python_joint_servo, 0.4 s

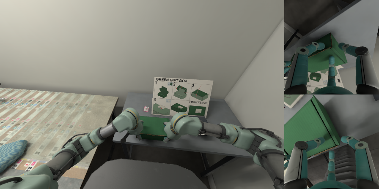R joints 58 36 -82 123 80 -107 -92, 437 -119 80, 30 7 -95, -83 -48 -29, 48, tips 0 -30 147, 31 20 150, -26 15 147. L joints 35 20 -53 119 83 -136 23, 440 72 77, 29 -9 -95, 4 100 -8, 43, tips 0 30 147, 26 -15 146, -25 -14 147. Torso joints 418. Base. Head 6 41. Camera 108 9 681, 75 8 -66, 10 -99 0
right.servo_j([1.008, 0.633, -1.424, 2.144, 1.390, -1.870, -1.607])
right.gripper.move(0.048)
right.move_thumb(0.000, -0.030, 0.147)
right.move_index(0.031, 0.020, 0.150)
right.move_middle(-0.026, 0.015, 0.147)
left.servo_j([0.618, 0.358, -0.917, 2.078, 1.448, -2.381, 0.402])
left.gripper.move(0.043)
left.move_thumb(0.000, 0.030, 0.147)
left.move_index(0.026, -0.015, 0.146)
left.move_middle(-0.025, -0.014, 0.147)
torso.move(0.418)
base.move(0.000, 0.000, 0.000)
head.move(0.100, 0.720)

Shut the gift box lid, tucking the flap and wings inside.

right.servo_j([1.026, 0.652, -1.415, 2.172, 1.415, -1.863, -1.609])
right.gripper.move(0.044)
right.move_thumb(0.000, -0.031, 0.147)
right.move_index(0.026, 0.015, 0.147)
left.servo_j([0.673, 0.368, -0.942, 2.109, 1.541, -2.434, 0.496])
left.gripper.move(0.044)
left.move_index(0.025, -0.015, 0.147)
left.move_middle(-0.025, -0.015, 0.147)
